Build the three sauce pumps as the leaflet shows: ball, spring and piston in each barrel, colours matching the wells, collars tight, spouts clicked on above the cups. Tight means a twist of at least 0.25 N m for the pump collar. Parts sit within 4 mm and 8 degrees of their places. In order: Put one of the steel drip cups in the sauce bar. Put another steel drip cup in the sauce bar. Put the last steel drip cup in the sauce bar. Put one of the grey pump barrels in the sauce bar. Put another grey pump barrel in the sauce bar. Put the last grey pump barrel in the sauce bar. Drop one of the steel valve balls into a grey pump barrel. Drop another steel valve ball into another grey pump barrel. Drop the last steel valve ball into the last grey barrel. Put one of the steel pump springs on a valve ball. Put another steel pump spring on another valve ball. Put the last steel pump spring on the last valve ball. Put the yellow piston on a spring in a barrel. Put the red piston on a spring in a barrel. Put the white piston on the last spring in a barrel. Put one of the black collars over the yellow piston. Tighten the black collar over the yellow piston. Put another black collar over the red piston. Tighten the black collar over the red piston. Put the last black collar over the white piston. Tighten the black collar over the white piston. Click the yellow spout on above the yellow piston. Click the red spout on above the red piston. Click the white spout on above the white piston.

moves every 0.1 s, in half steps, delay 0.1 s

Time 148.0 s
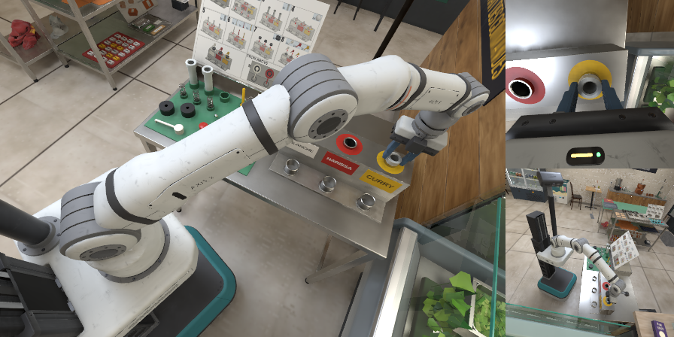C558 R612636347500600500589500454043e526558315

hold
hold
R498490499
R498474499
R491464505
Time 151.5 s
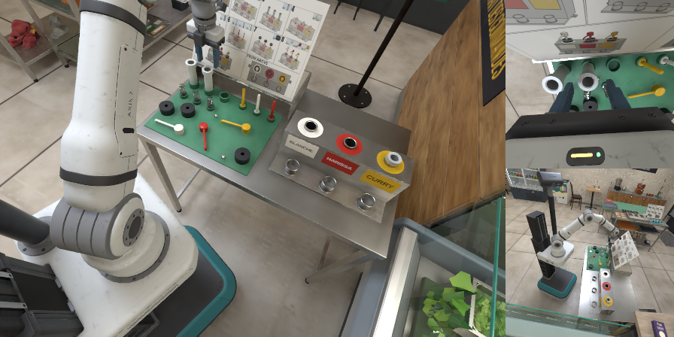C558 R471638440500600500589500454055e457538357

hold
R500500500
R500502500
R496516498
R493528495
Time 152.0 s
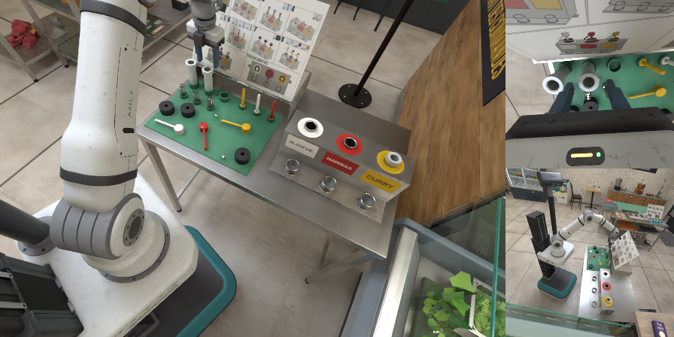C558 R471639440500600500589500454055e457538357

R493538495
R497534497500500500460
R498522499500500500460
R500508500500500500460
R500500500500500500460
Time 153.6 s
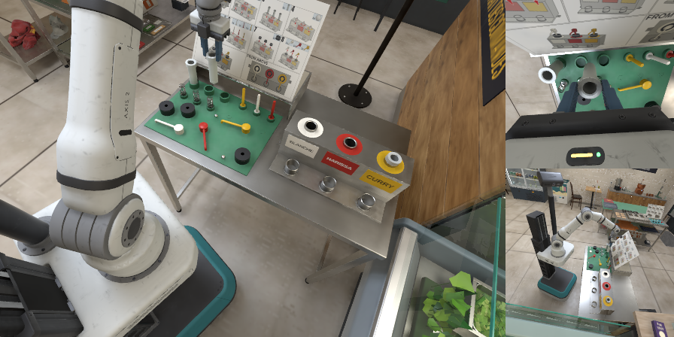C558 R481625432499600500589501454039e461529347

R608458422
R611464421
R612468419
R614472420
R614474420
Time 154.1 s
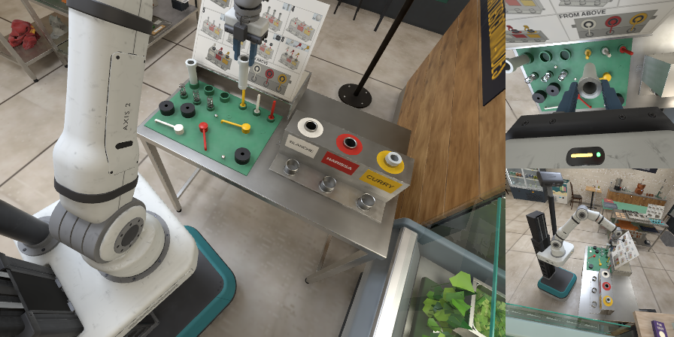C558 R508615413499600500589501454039e470523334

R614478420
R613480417
R614480418
R614480420
R614482420
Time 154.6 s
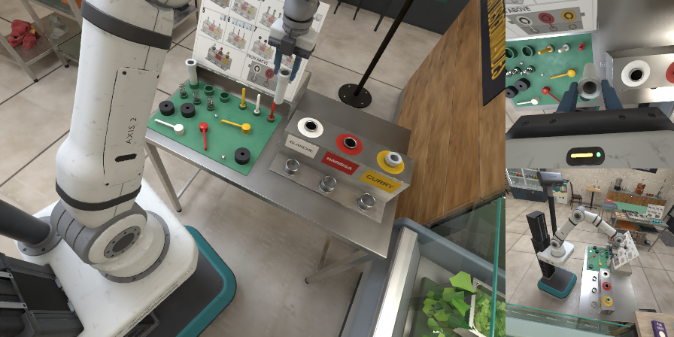C558 R537610393499600500589501454039e480522325

R614484420
R614486418
R614488418
R612490419
R604496426
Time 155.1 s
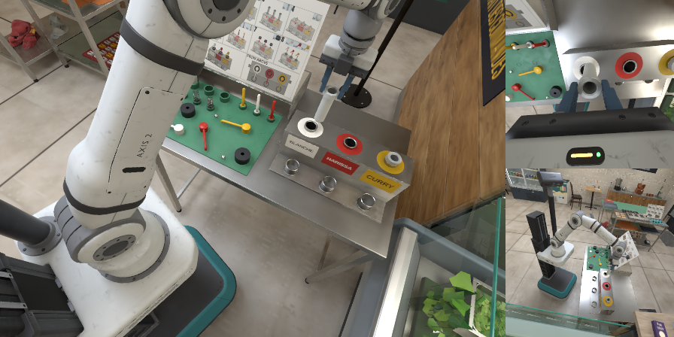C558 R566606373499600500589501454039e494527319

R592504434
R567512454
R540516471
R516512487
hold
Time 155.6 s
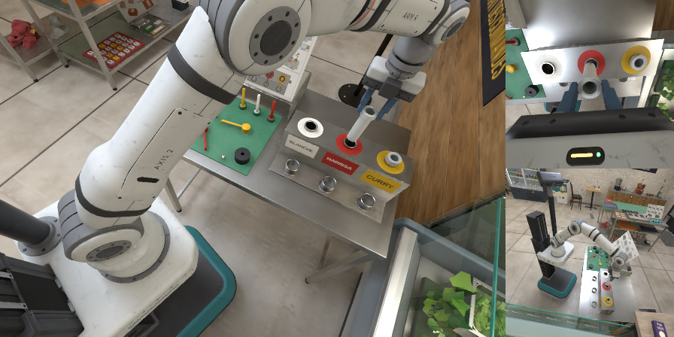C558 R584608360499600500589501454039e503532317

R500500500
hold
hold
R498510504
R497520507
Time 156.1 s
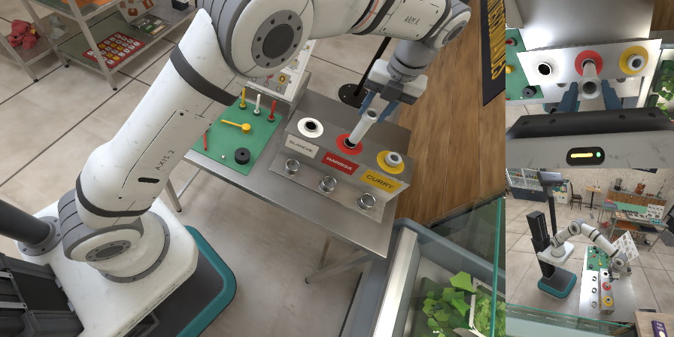C558 R584609360500600500589500454039e503533317

R498532506
R499540502
R498560499
R500576500
R500586500
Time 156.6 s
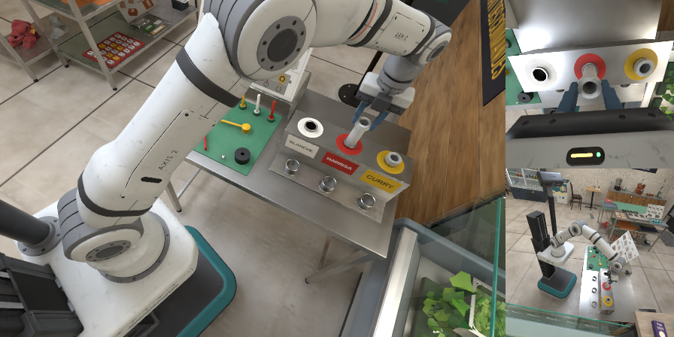C558 R584622361500600500589500454039e506535318

R500580500
R500562500
R498540499
R500518500
hold
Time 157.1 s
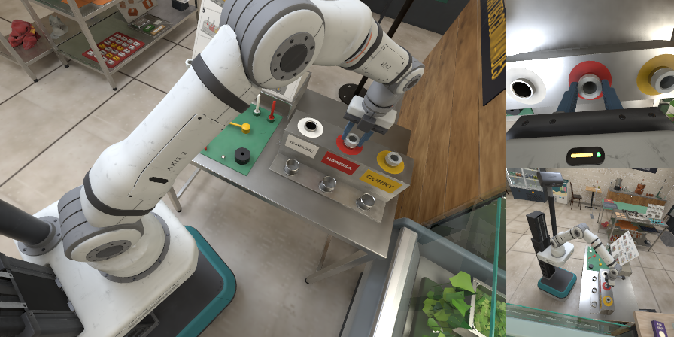C558 R584636361500600500589500454039e509539320

R500502500
hold
hold
R500502500500500500513
hold
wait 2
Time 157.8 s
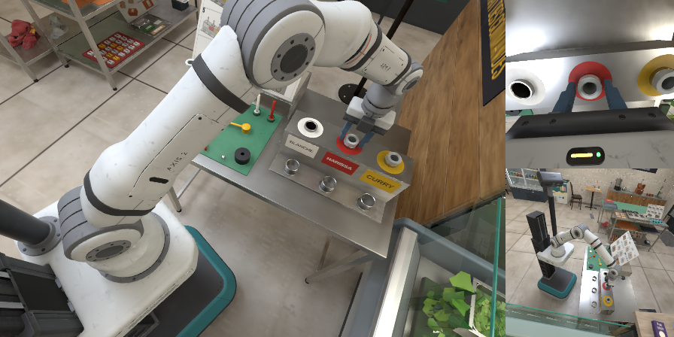C558 R584636361500600500589500454052e509539320

R498488499
R500472500
R491460507
R475458518
R449464535498500499503
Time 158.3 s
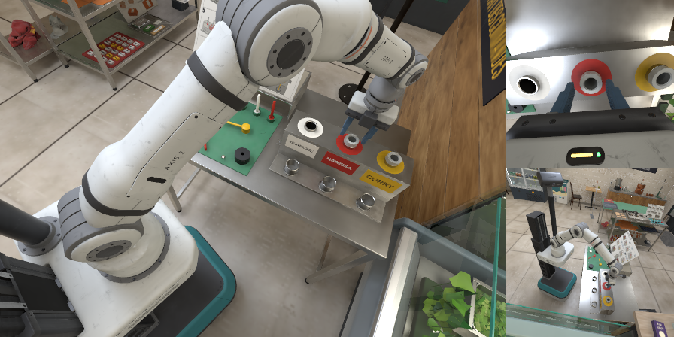C558 R582630363500600500589500454052e506536320

R419474553
R397484570500500500500
R390492578
R390498578
R388502577
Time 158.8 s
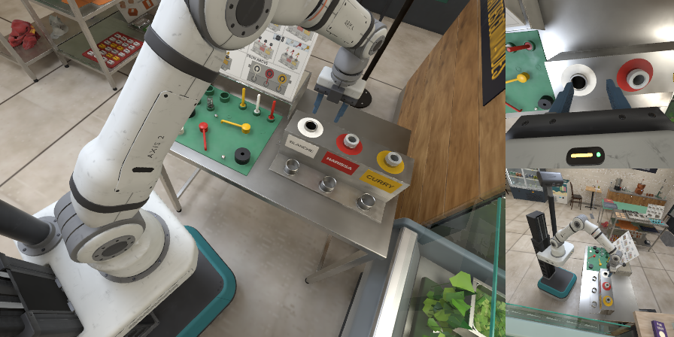C558 R558626379500600500589500454055e492528325

R388502577
R388502577
R388504577
R388504577
R388504577
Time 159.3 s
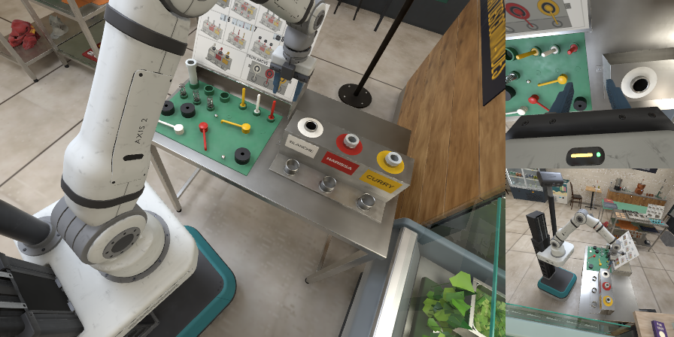C558 R529627398500600499589499454055e479525332

R388506577
R389508579
R390508578
R390508578
R388508577
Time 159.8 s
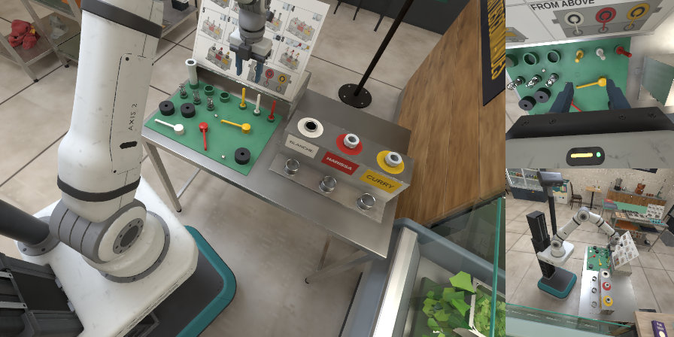C558 R501629417500600499589499454055e468527341

R387510579
R388510577
R388514577
R390516578
R396520574502500501500
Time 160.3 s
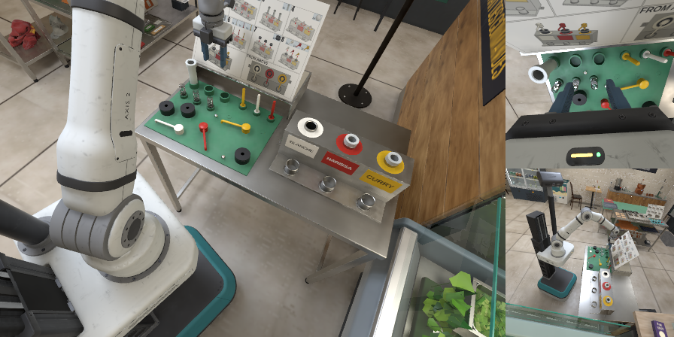C558 R473632436500600499589499454055e457534353

R405522567
R425524549
R451526534
R475522518
hold
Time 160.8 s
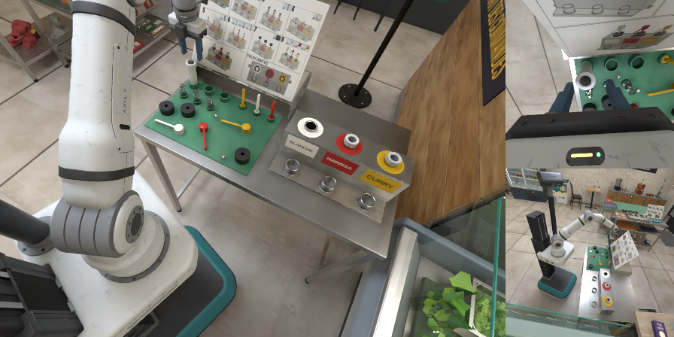C558 R456638448500600500589500454055e450542362

hold
hold
hold
R496514498
R492528494
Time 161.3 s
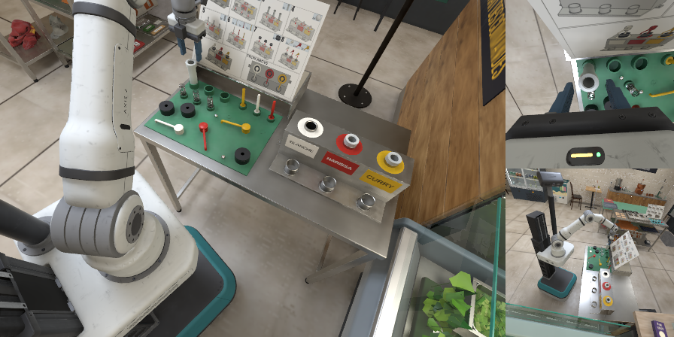C558 R456639448500600500589500454055e450542362

R493538495
R496534498500500500460
R500522500500500500460
R500510500500500500460
R501500498500500500460
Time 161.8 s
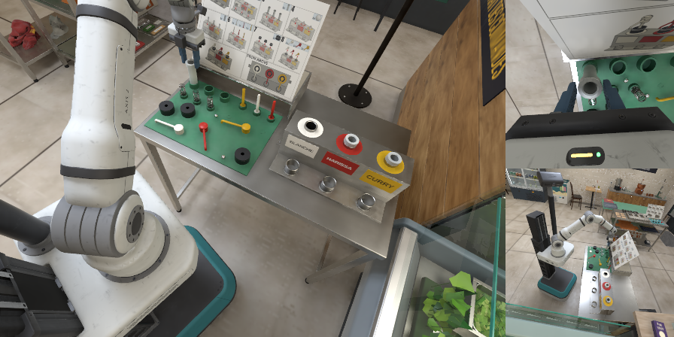C558 R455646447500600500589500454039e449544364

R501500498500500500490
R500500500500500500490
R500496500500500500490
R500476500
R501452498
R504436495
